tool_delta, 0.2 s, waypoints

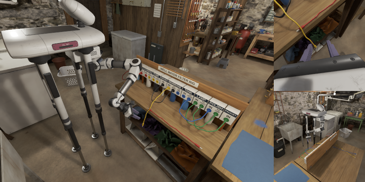R 35 725 678, 74 66 13, 17 0 -99, 48. Base. Camera 1625, 2 59 81, 100 -4 0

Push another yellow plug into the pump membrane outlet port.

R459495537527512479500 B500500500
